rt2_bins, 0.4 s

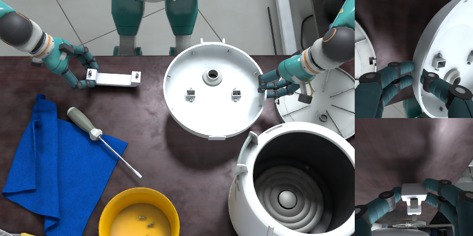R 393 -161 42, 1 58 -82, -100 1 -1, 28, tips 0 -23 145, 12 22 146, -12 22 146. L 470 280 97, -6 -45 -89, 5 -89 45, 1, tips 0 10 145, 12 -8 146, -12 -8 146. Camera 988 32 1028, -43 3 -90, 2 100 2

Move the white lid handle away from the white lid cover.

0 125 119 115 128 128 128 227 128 120 131 128 134 130 128 134 130 129 125 95 127 129 128 255 128 128 128 128 128 128 128 128 128
